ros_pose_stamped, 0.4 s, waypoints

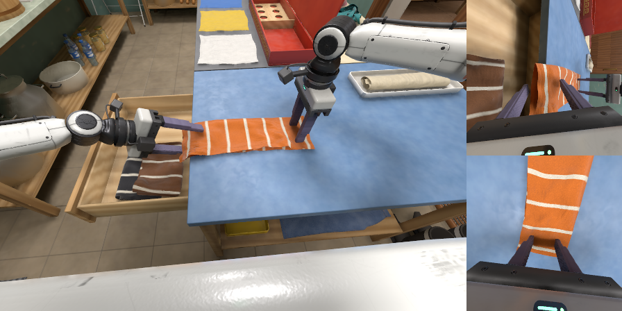R 509 -231 815, 0 0 -100, 100 0 0, 56. L 516 86 795, 28 -77 -57, 19 -54 82, 83. Base. Head -5 56. Camera 141 -6 1250, 56 -5 -83, -9 -100 0
right_pose: {position: {x: 0.5089, y: -0.2306, z: 0.8146}, orientation: {x: -0.707, y: -0.707, z: 0.000, w: 0.000}}
right_gripper: {position: 0.0559}
left_pose: {position: {x: 0.5159, y: 0.0860, z: 0.7949}, orientation: {x: 0.874, y: 0.152, z: 0.080, w: 0.455}}
left_gripper: {position: 0.0831}
base: {forward: 0.0000, left: 0.0000, turn_left: 0.000}
head: {pan: -0.087, tilt: 0.977}

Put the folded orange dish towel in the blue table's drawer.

right_pose: {position: {x: 0.5088, y: -0.2319, z: 0.8126}, orientation: {x: -0.707, y: -0.707, z: 0.000, w: -0.001}}
right_gripper: {position: 0.0569}
left_pose: {position: {x: 0.5149, y: 0.0876, z: 0.8107}, orientation: {x: 0.874, y: 0.153, z: 0.078, w: 0.455}}
left_gripper: {position: 0.0781}
